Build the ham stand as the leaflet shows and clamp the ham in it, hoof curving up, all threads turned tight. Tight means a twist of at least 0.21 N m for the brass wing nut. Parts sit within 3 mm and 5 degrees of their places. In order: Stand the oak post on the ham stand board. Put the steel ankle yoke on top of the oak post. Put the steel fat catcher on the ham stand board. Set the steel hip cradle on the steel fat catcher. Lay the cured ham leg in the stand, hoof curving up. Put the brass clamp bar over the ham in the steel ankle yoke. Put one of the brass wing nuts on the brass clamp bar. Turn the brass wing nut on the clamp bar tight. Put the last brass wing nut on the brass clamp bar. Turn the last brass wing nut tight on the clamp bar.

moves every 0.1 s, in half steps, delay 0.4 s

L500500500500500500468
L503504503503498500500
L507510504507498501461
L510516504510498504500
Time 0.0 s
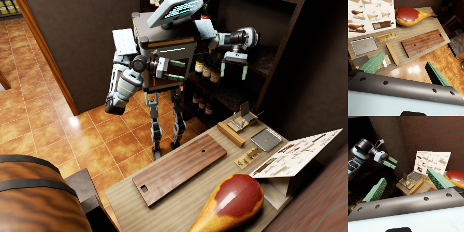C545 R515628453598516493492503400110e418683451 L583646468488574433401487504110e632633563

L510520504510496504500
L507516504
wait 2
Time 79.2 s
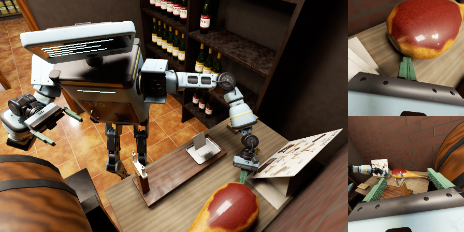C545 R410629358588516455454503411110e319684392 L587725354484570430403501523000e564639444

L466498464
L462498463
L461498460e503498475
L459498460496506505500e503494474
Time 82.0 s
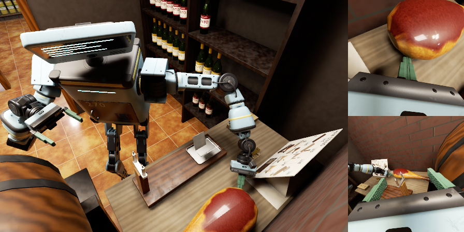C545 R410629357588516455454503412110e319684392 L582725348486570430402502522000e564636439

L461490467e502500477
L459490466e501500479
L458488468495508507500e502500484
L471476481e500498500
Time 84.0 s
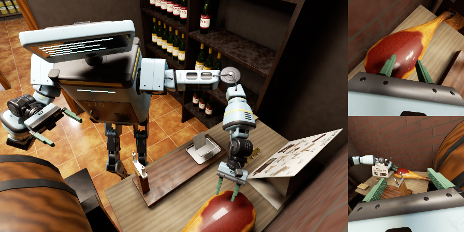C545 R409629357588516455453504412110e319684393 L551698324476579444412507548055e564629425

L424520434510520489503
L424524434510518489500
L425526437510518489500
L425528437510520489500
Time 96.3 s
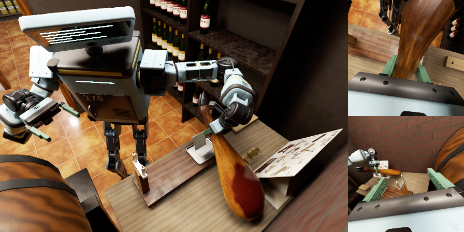C545 R409623357588516455454503411110e318676397 L542667391466587536579505561047e564621448

L491494479498500499500 B498505505
L487494478498502499500 B497506506
L486494475 B496507507
L482496474498502499500 B496507508
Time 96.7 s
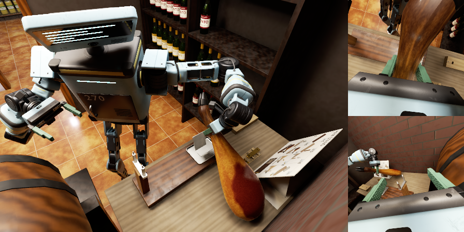C545 R412623358588516456455503411110e320676396 L542667391466587536579505561047e566621448

L481496473498502499500 B496508508
L478494470498502499500 B496509509
L477494467498502499500 B495510510
L475494466498504499500 B495510511
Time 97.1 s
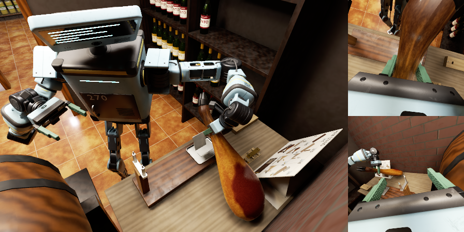C545 R417623359589516457456503410110e324676396 L542667391466587536579505561047e569621448

L474496465498504499500 B494510511
L470496463498504499500 B494511512
L469494462498504499500 B494512512
L468494459498504499500 B494513513
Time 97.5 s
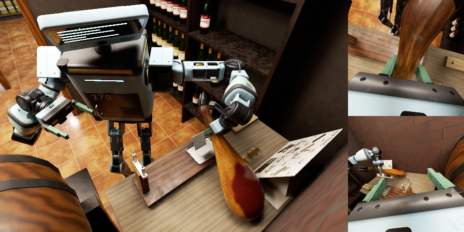C545 R424623361590516460459503409110e330676394 L542667391466587536579505561047e574622447

L467494458498504499500 B493513513
R501500498 L465496457498504499500 B493513514
L465496458498504499500 B493513515
L464496455498504499500 B493514515
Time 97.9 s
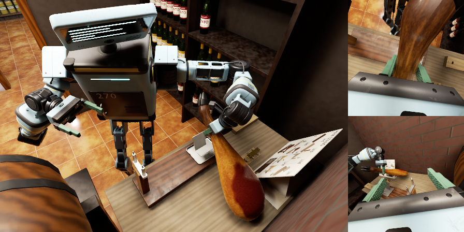C545 R433623363592516464463503407110e338676393 L542667391466587537579505561047e579624446

L463494454498504499500 B493515515
L461494454498504499500 B492515515
L462496454498504499500 B492515516
L460496452498504499500e486498444 B492515516
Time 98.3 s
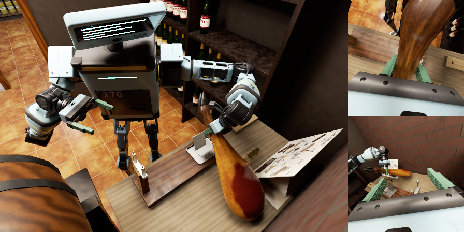C545 R442623366593516468467503406110e346676392 L542667391466587537579505561047e585625445

L461496452498504499500 B492515516
L462494451498504499500 B492515516
L462494451498504499500 B492515516
L460496451497504498500 B492515516
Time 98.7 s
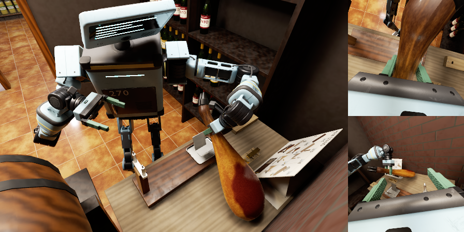C545 R453623370595516472471503404110e356676392 L542667391466587537579505561047e589626443

L460496452497504498500 B492516516
L460496452498504499500 B492516516
L462494452497504501500 B492515516
L463494452497502500500 B492514516
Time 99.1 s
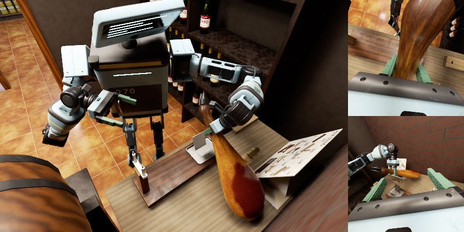C545 R464623375596516477476503403110e366676392 L542667391467587537579505561047e592627441

L461494452498502499500 B493514515
L463494453498502499500 B493515515
L465494453498502499500e469490454 B493514515
L466496456498502499500 B493514514
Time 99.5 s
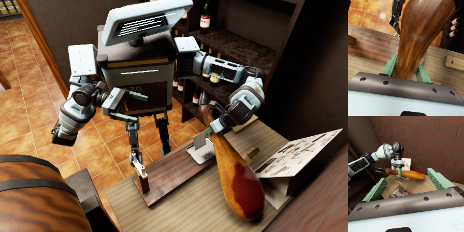C545 R475623381597516481481503402110e376676392 L542667392466587537579505561047e594628441

L468496457497502498500 B493513514
L467498458498502499500 B493513514
L470496457497502500500 B493512513
L473494461498502499500 B494512512
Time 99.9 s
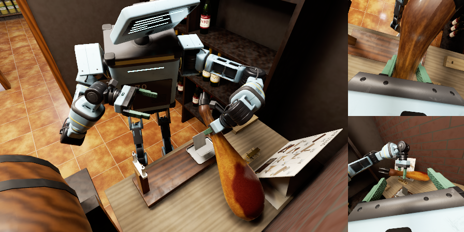C545 R485622386598516486485503401110e385675393 L542666391466587537579505561047e595628440

L475494462498502499500 B494512512
L475494462 B494511511
L478496464497500500500 B495510511
L479496467499500499500 B495509510
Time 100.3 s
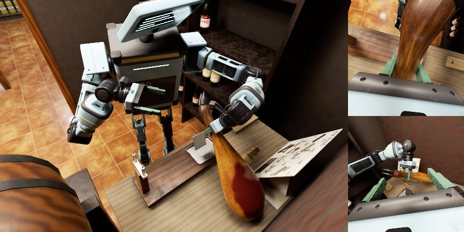C545 R493623391598516490489503401110e393675395 L542667392467587537579505561047e594628441

L482494467499500499500 B496509509
L485494469 B496508508
L487494471497500500500 B496507508
L488496475 B496507507
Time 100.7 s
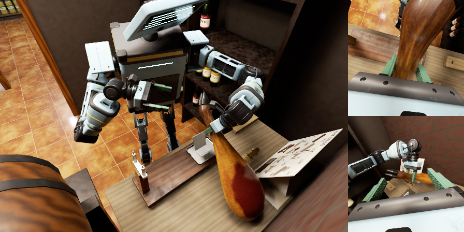C545 R499623395598516493492503400110e400675396 L542667392466587537579505561047e593628442

L490496476 B497506506
L494494477499498499500 B498505505
L496494479499498499500 B498504505
L499496482 B498504504
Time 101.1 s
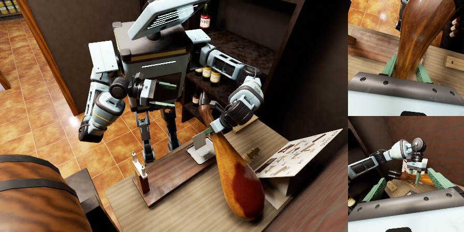C545 R504623399599516495495503400110e404675397 L542667392466587537579505561047e592628442

L501496484 B499503503
L504494487
L506494489499496499500
hold
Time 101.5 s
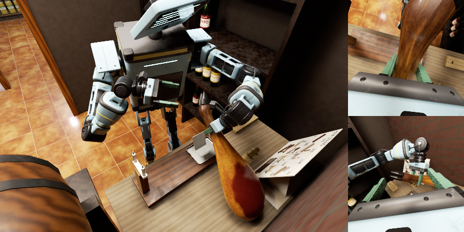C545 R507623401599516497496503400110e407675397 L542667392466587537579505561047e591628443

hold
hold
hold
R499508493492498494493 L501502499500500500500
